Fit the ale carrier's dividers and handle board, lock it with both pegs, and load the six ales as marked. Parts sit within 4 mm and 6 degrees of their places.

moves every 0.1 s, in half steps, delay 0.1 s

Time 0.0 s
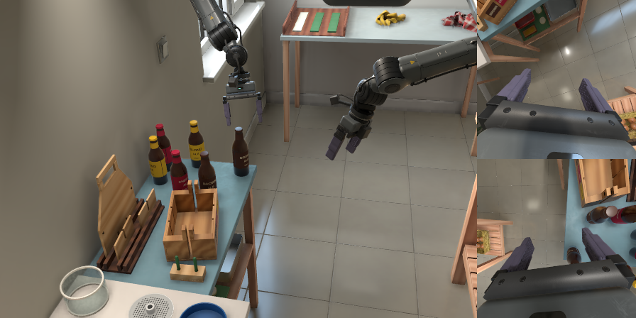C534 R499696600505593463400507504094e457579668 L569702555465594503572525565094e664616544

hold
B500500503
B500500512
B500500525
B500501537
B500501548
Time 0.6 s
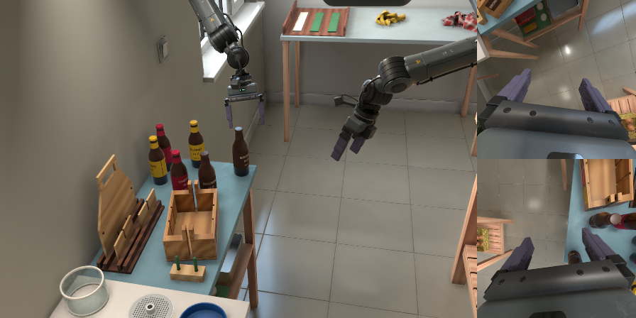C534 R502696594507593463400507499094e456579662 L574702554465594501568525569094e668616547

B500501557
B500501564
B500501570
B500501574
B500501575
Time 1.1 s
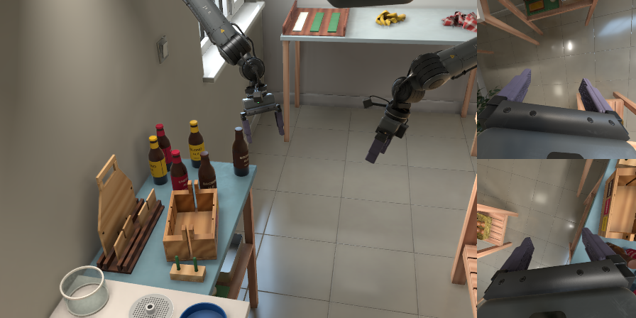C534 R517696571516593466403507475094e457579629 L597702549465594493550525583094e689616564

B501501574
B501501571
B500501566
B500501560
B500501552
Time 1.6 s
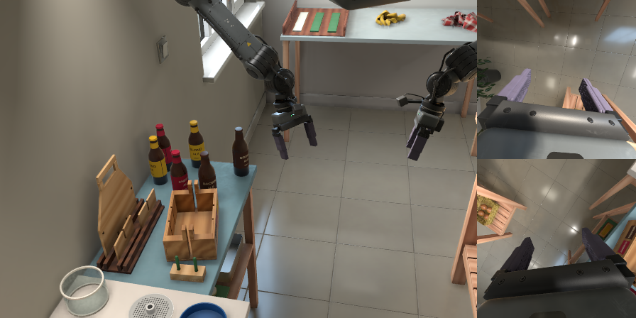C534 R541696551524593471414507450094e467580589 L624702551469594484525525594094e709616591

B500500542
B500500530
B500500518
hold
hold
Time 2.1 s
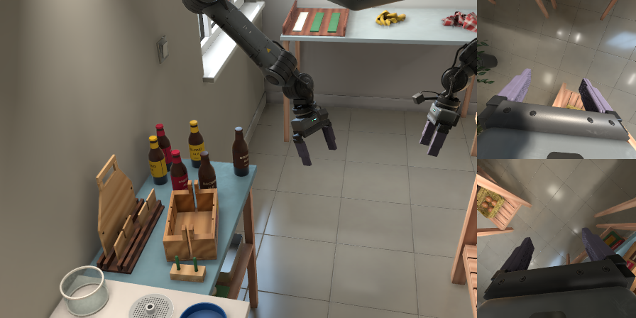C534 R553696544528593475421507440094e477579570 L635702554471594480514525596094e715616607

B500500500
L500502500
R500498500e501498498 L502508501e500508500
R500498500e501498496 L500514500e500516500
Re501498496 L500520500e500522500
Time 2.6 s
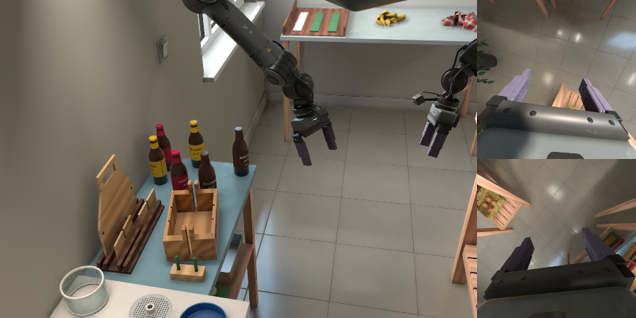C534 R553696544528593475420507440094e477579570 L635704554471594480514525596094e715616607

Re501496496 L500526500e500526500
Re504496495 L500532500e500532500
Re504494495 L500536500e500536500
Re505494498 L500538500e500538500
Re505494498 L500538500e500538500
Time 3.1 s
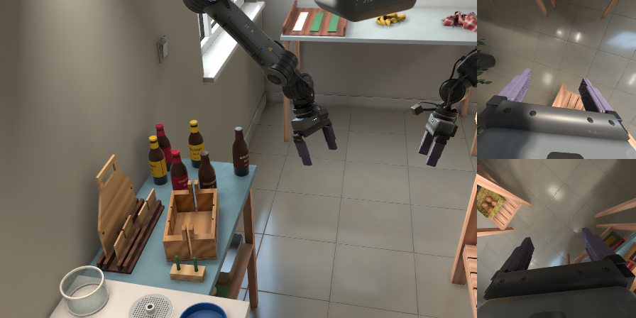C534 R553696544528593475421507440094e478579568 L635712554471594480514525596094e715624607

Re506494500 L500538500e500538500
Re506494500 L500536500e500538500
Re508494501 L500534500e500536500
R500500500e507496503 L500530500e500530500
Re506498502 L500524500e501524498
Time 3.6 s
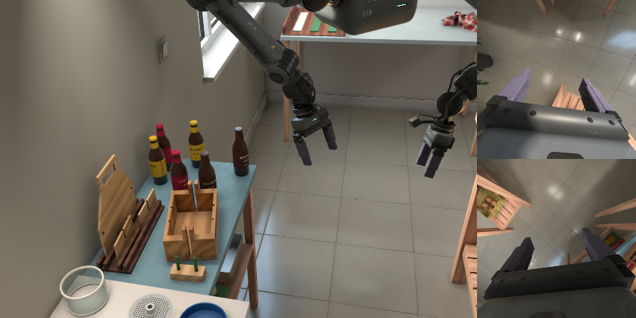C534 R553696544528593474421507440094e480577568 L635723554471594480514525596094e715635607

R500502500e506498502 L500518500e500518500
L500512500e500512500
hold
hold
hold
R498502499
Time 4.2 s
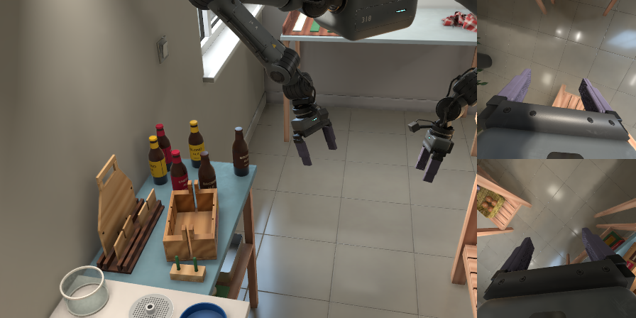C534 R553696544528593475421507440094e481576569 L635726554471594480514525596094e715639607

R491508494500504500500
R477518487500510500500
R460530480500516500500e506500491
R442538473498522499500e509496488
R419544466496526500500e509498488
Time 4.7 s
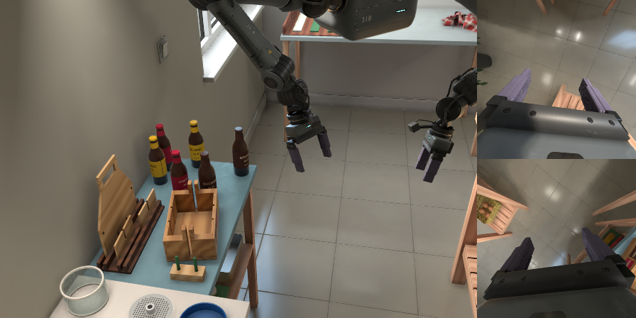C534 R544702539525592471414507450094e481576567 L635726554471594480514525596094e715639607

R394548463492530503500e507500488
R371546462489530506500e508500486
R349538464486526509500e510500485
R331526466482522512500e511502483
R319512474480520514500e508506484
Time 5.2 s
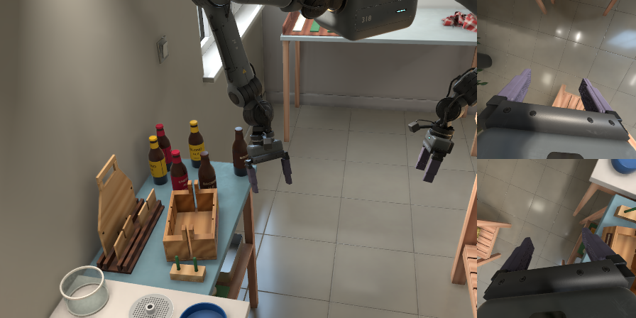C534 R512713530512590458404499471094e483576564 L635726554471594480514525596094e715639607

R308504502482524512500e506516485
R295504547489534506500e497532492
R294500587494542498500e489542500
R311486604498540495500e484546507
R340468601500530496500e485538511
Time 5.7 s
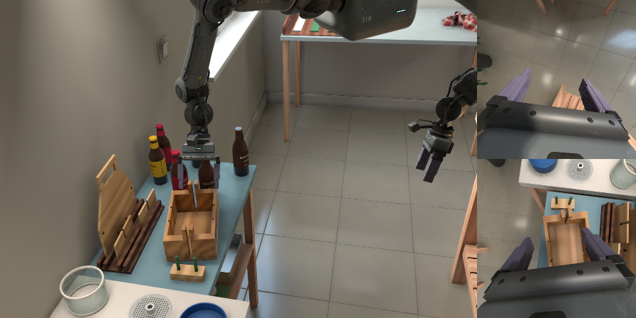C534 R457713541493586449400492501094e484582561 L635726554471594480514525596094e715639607

R373458590500522494500e486532514
R405460579503518493500e485528518
R435468567506514491500e487520516
R460478547505510493500e491514512
R479488531504508495500
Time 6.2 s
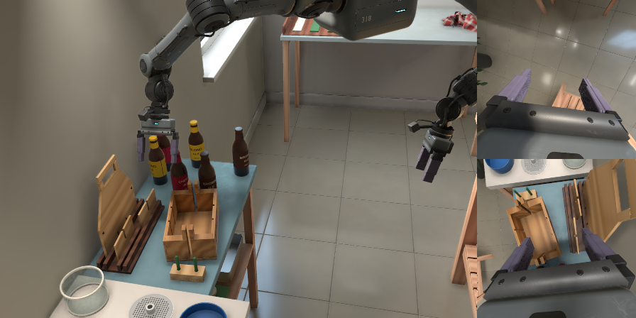C534 R429703563490588453402499519094e480591565 L635726554471594480514525596094e715639607

R493496512501504498500
hold
R500500500
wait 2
R500508500e500508500 L500508500e500508500
R500524500e500524500 L500522500e500524500
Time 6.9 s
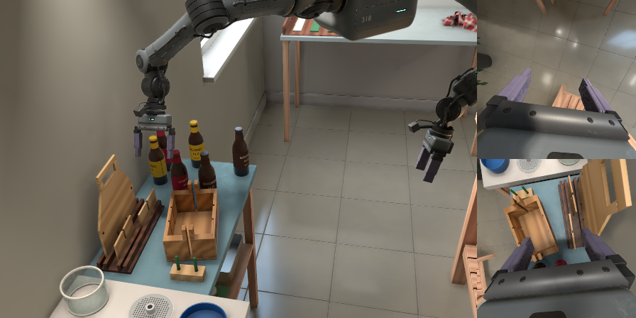C534 R427702566490588454402500522094e479592566 L635726554471594480514525596094e715639607

R500538500e500538500 L499538502e500538500
R500546500e500544500 L500546500e500544500
R501544498e500544500 L500544500e500542500
R501534498e501538496 L500534500e502538501
R500518500e501522496 L500518500e502524501
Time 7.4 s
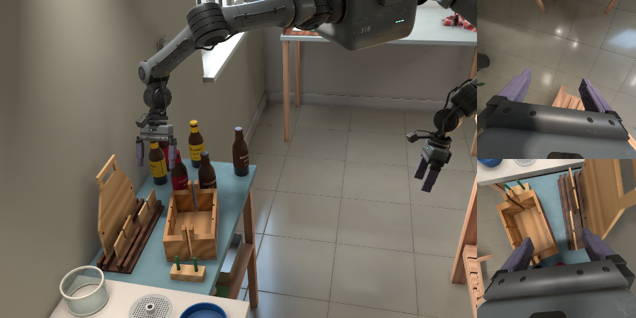C534 R427712565490588454402500522094e479602567 L635736554471594480514525596094e715649607

Le500508500
L501500498
hold
hold
R497504501500500500460
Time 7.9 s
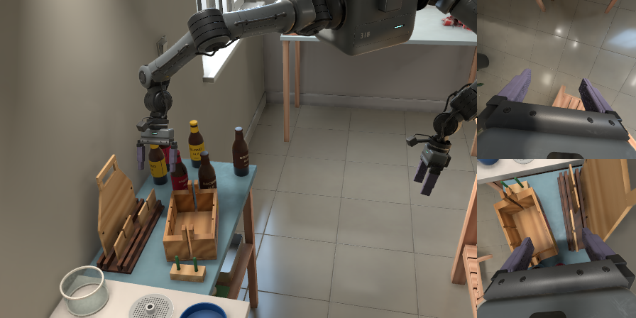C534 R427714565490588454402500522094e479605566 L635738554471594480514525596094e715652607

R489516500493500502460
R479532498486500503460
R470550501476500506500
R460560499467500508460
R459558501462500509460
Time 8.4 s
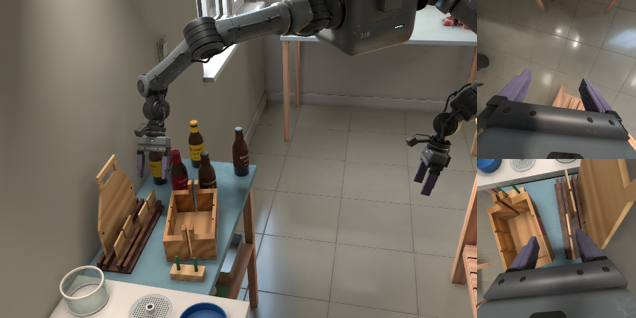C534 R421723565487581442402500521064e474612575 L635738554471594480514525596094e715652607

R463550501463500507473
R475536499470500505500
R483522500481502505500
R490508498490502505500
hold
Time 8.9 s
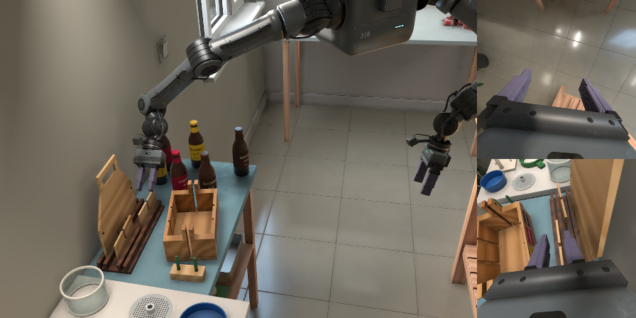C534 R414733565483562424402500522030e472636599 L635738554471594480514525596094e715652607

R500500500
hold
R500502500
R498512493
R498524484
R496536477
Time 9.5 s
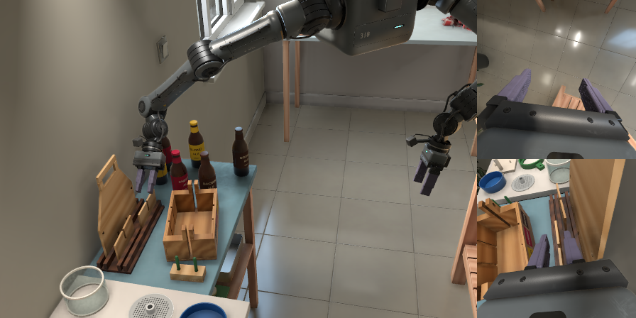C534 R414735564483562423402500522030e472638601 L635739554471594480514525596094e715652607

R493542474
R494538476
R496530483
R497516490
hold
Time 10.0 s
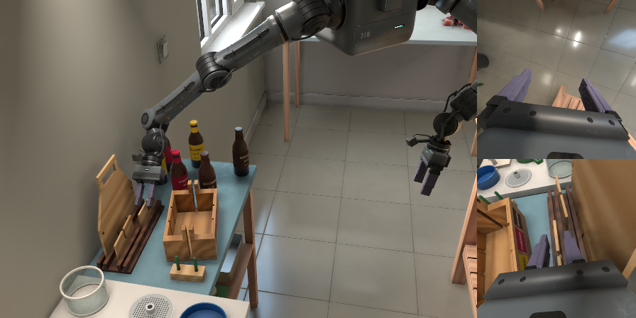C534 R412745558483562423402500521030e477651607 L635739554471594480514525596094e715652607

hold
R499500502500500500470
hold
hold
hold
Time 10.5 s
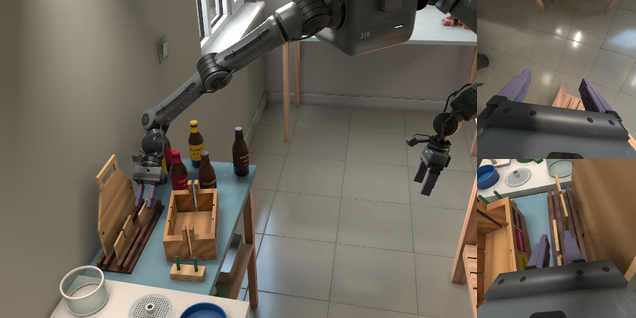C534 R412745558483562423402500522030e477652607 L635739554471594480514525596094e715652607

hold
hold
hold
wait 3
R500482500
R500462500
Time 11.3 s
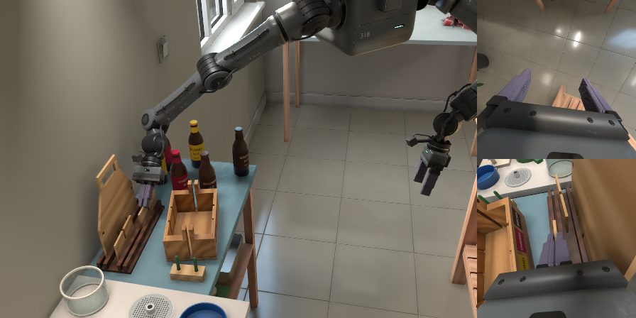C534 R412745558483562423402500522005e477652607 L635739554471594480514525596094e715652607

R499444497501506498500
R504436500501514498500
R518436498500522500500
R529444498500530500500
R536456495500534500500
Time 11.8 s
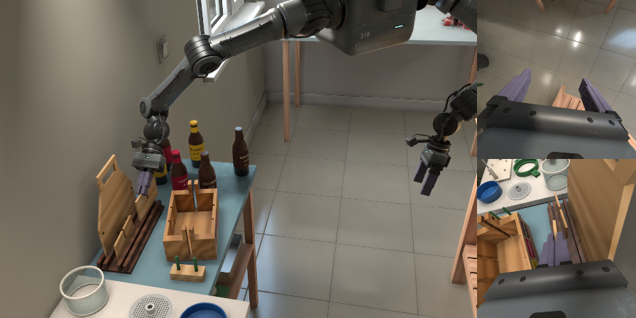C534 R414730558475562425405500532005e471629590 L635739554471594480514525596094e715652607

R540468492501536498500
R539478487501538498500
R538486485500538500500
R536494484500538500500e521446463
R536498484500538500500
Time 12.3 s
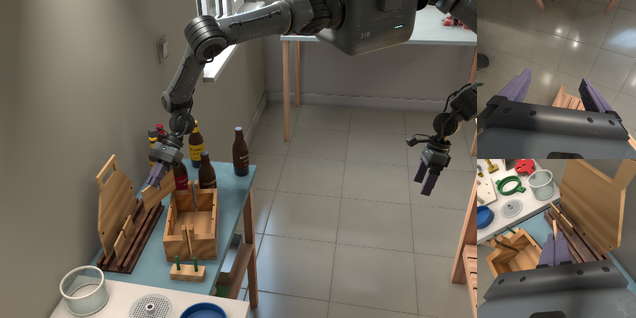C534 R425721555449562440424500565005e477607569 L635739554471594480514525596094e715652607

R535500488500540500500
R533500492501540498500
R532502495501538498500
R532502500500538500500
R533500504502538501500
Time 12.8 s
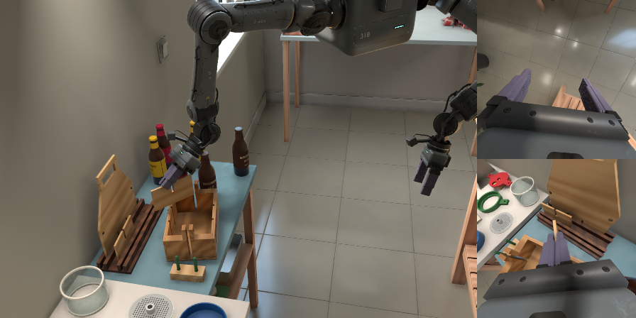C534 R434721552431562462453501588005e480597567 L635738554471594480514525596094e715652607

R532500506502540501500
R529502509500540500500
R530502512500540500500
R525502512500538500500
R519502512502532501500
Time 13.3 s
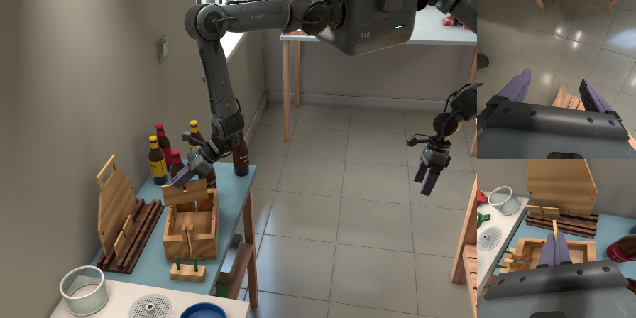C534 R443721554423562487484501599005e477602570 L635739554471594480514525596094e715652607

R512506509502522501500
R507508505500512500500
R501510503
R499510502
R500508500
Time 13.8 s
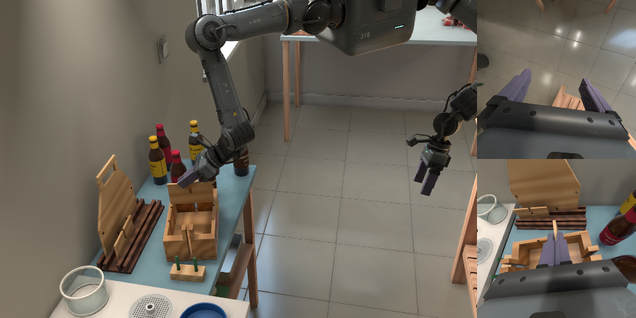C534 R446722556422562501501500600005e476609570 L635739554471594480514525596094e715652607

R500506500
R500504500
hold
hold
R497502501
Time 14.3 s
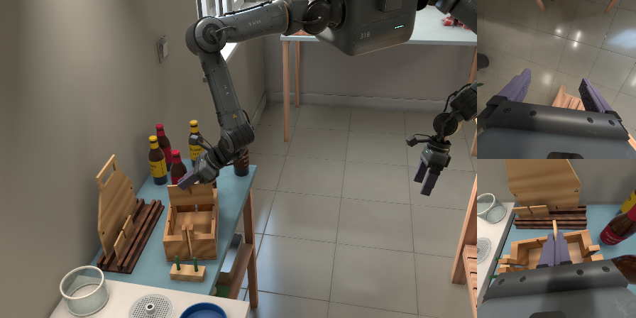C534 R446723556422562501501500600005e476610570 L635739554471594480514525596094e715652607

R497504501
hold
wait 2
R500500500
R500504500
R500508500
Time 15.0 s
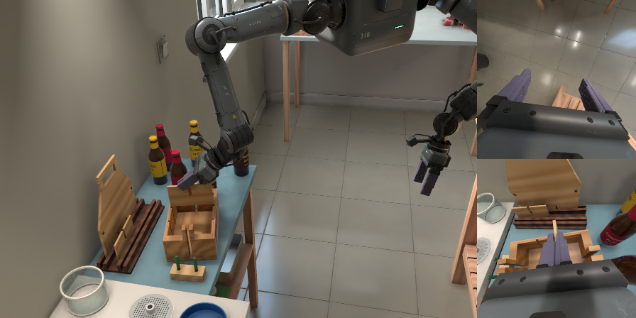C534 R445724556422562501501500600005e476611570 L635739554471594480514525596094e715652607

R500510500
R500510500
R500510500
R500508500
hold
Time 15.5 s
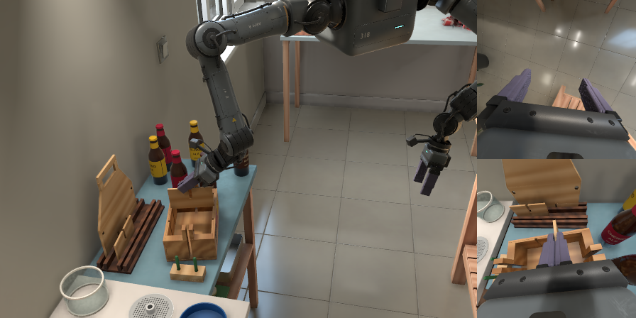C534 R445727556422562501501500600005e476613571 L635739554471594480514525596094e715652607

hold
hold
R500514500
R500532500
R500548500
R500556500
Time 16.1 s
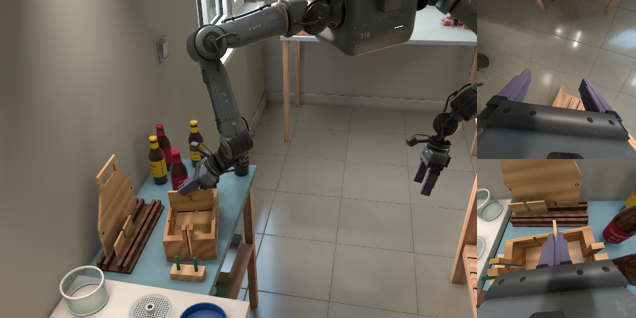C534 R445731556422562501501500600005e476617571 L635739554471594480514525596094e715652607

R502556501
R502548501500500500500
R500534500
R500522500
R500510500
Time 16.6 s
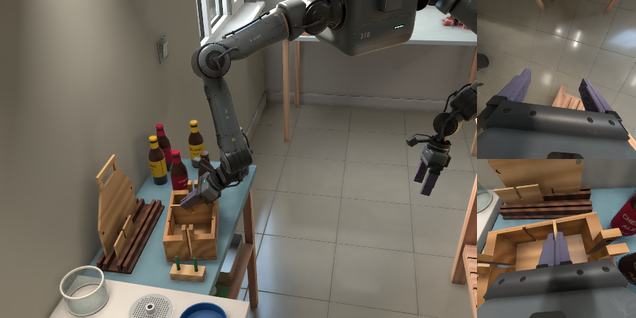C534 R445744556421562501501500600005e478629572 L635739554471594480514525596094e715652607

hold
hold
R500502500500500500515
hold
hold
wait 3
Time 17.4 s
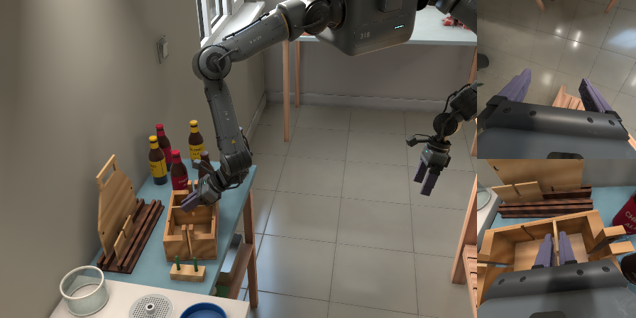C534 R445746556421562501501500600020e478630572 L635739554471594480514525596094e715652607

R504490500
R515476500
R518468498500498500510
R515468495500494500500
R499472491504484500500
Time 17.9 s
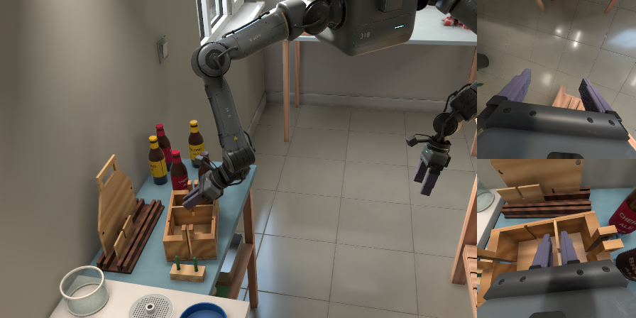C534 R448741556421562500501500600020e478627571 L635738554471594480514525596094e715652607

R477480482507474498500
R457486477507468498500
R450490474510464497500
R450492474510462497500
R451494472510462497500
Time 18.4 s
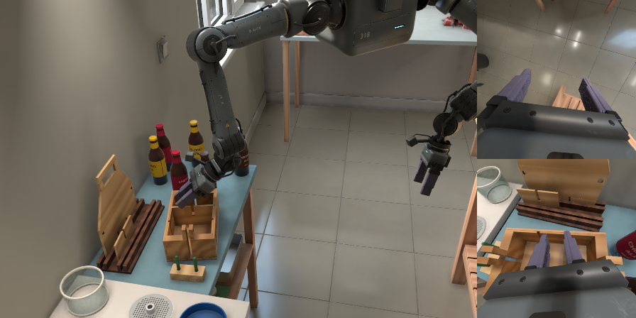C534 R441736551424563485476494597030e476615571 L635739554471594480514525596094e715652607

R451496470510464497500
R450498470507464498500
R450498470508462497500
R450498470508462497500
R448500469507462498500
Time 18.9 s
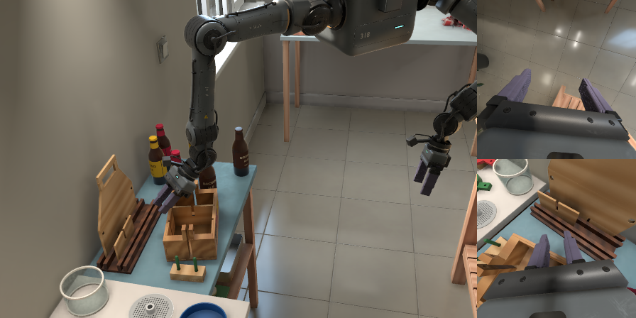C534 R425735542435567464441486580030e476609571 L635739554471594480514525596094e715652607

R450502470509462499500
R449498471510464497500
R450498470508464497500
R447498471507464498500
R446496473509464499500
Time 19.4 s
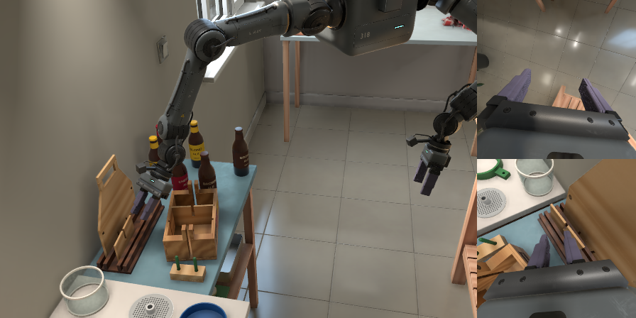C534 R412735534450571450419482556030e475614573 L635738554471594480514525596094e715652607

R456494476507470498500
R468496483505478498500
R484498492503486499500
R494500498
R498500499
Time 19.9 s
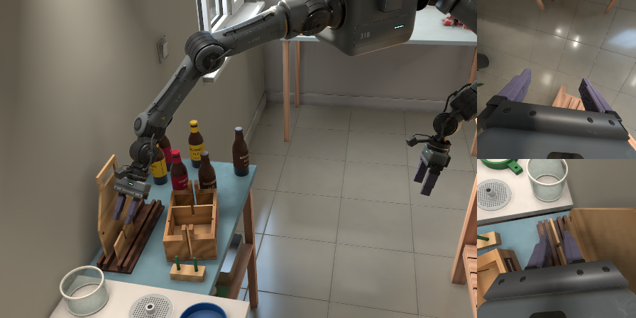C534 R402734529465575444407481532030e474624578 L635739554471594480514525596094e715652607

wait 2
R500500500
R500502500
R496512494
R494526489502500501500
R491540486
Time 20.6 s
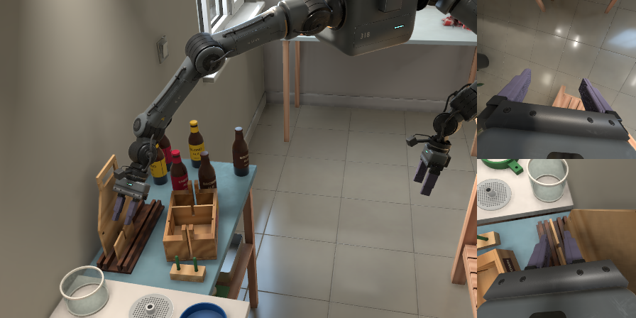C534 R401735528465575444407481532030e474626579 L635739554471594480514525596094e715652607

R488546482
R489542483
R492530486
R494516493499502502500
hold
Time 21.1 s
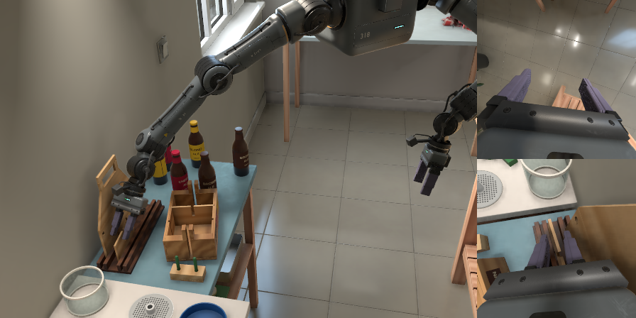C534 R398746524465575445407480532030e479647584 L635739554471594480514525596094e715652607

hold
R500500500500500500470
hold
hold
hold
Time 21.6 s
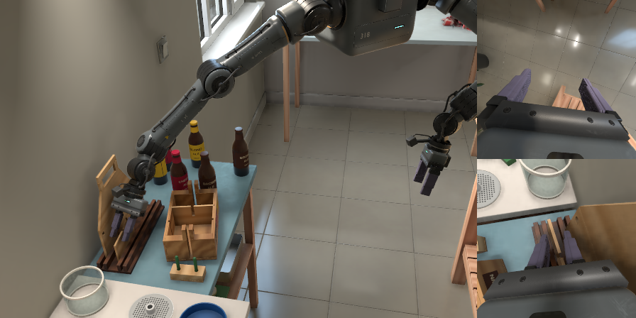C534 R398746524464575445408480533024e479647584 L635739554471594480514525596094e715652607

hold
hold
hold
hold
R500484500
R500466500
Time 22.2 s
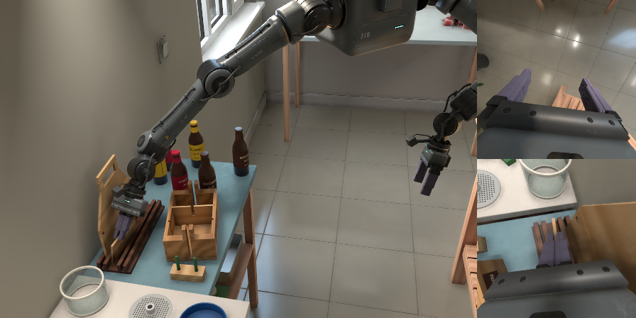C534 R398746524464575445408480533005e479647584 L635739554471594480514525596094e715652607

R498448499500506500500
R506440502498512499500
R520440508499520497500
R537446516497530497500
R548456521495536496500
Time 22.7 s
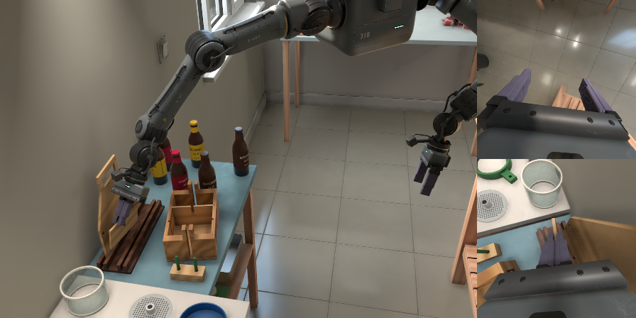C534 R401731525458575448412481544005e475623576 L635739554471594480514525596094e715652607

R554466521495536496500
R556476522495536496500
R555482519495536496500
R554490517495536496500
R552494516495536496500
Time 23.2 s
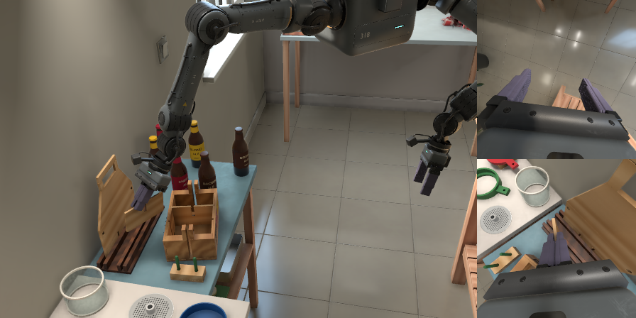C534 R416723531445574461432487572005e478600569 L635739554471594480514525596094e715652607

R550498515495536496500
R551498513495536496500
R549498513495536496500
R547498512495536496500
R547500512497536497500
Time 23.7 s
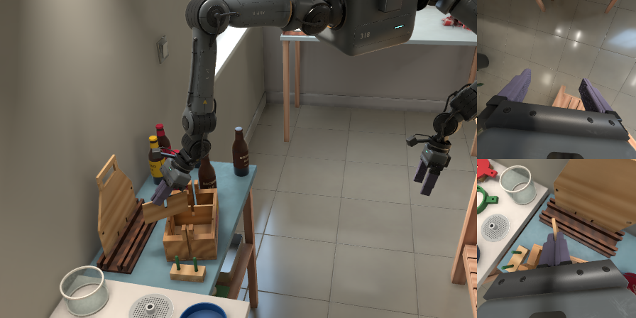C534 R430722535437574478460493592005e479595569 L635739554471594480514525596094e715652607

R547500512497536497500
R545500511495536496500
R542500512495534496500
R534502511497530497500
R525502508496524499500
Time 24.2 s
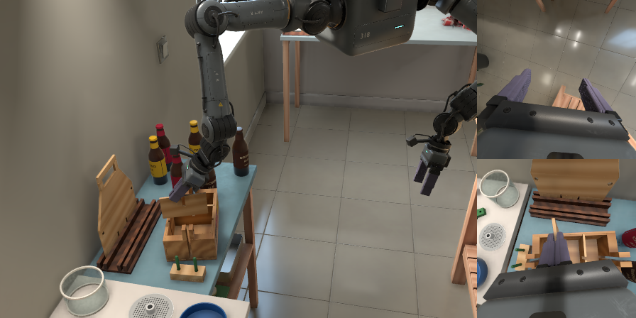C534 R443722538436577498495499600005e478600570 L635739554471594480514525596094e715652607

R513506505498514499500
R504510501500506500500
R500510500
R498508499
R498506499
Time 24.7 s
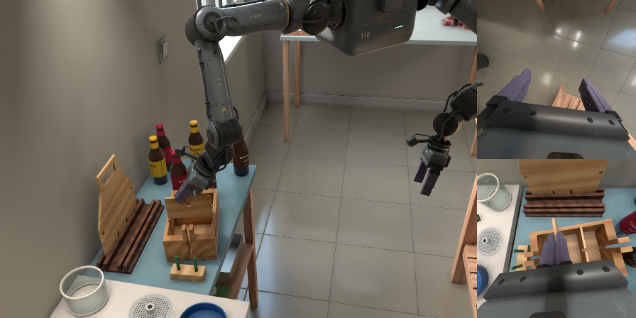C534 R445724539436577501502500600005e477603570 L635739554471594480514525596094e715652607

R500504500
hold
R500502500
hold
hold
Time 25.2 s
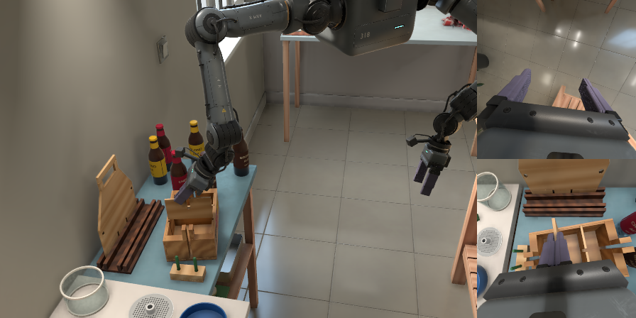C534 R445725539436577501502500600005e477604570 L635739554471594480514525596094e715652607

hold
R498502499
hold
R500502500
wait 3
R500502500
R500504500
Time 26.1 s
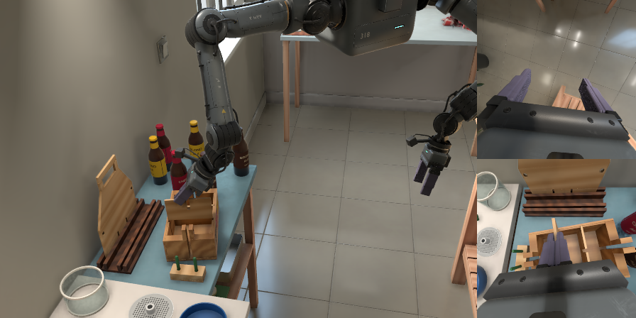C534 R445725539436577501502500600005e477605570 L635739554471594480514525596094e715652607

R500508500
R500508500
R500508500
R500508500
R500508500
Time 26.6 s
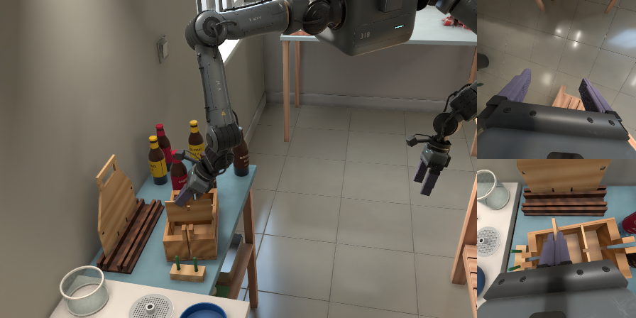C534 R445727539436577501502500600005e477607570 L635739554471594480514525596094e715652607

R500506500
hold
hold
hold
R500516500
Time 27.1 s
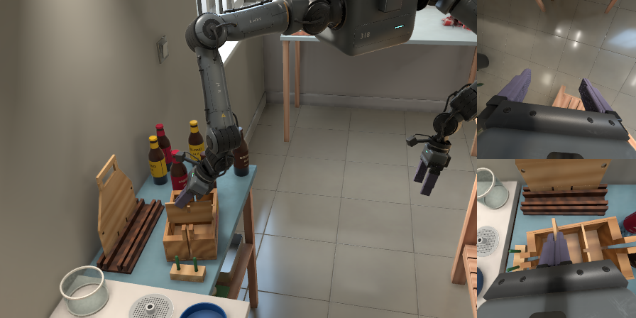C534 R445728539436577501502500600005e477608570 L635739554471594480514525596094e715652607

R500534500
R502548501
R500554500
R500554500
R500548500
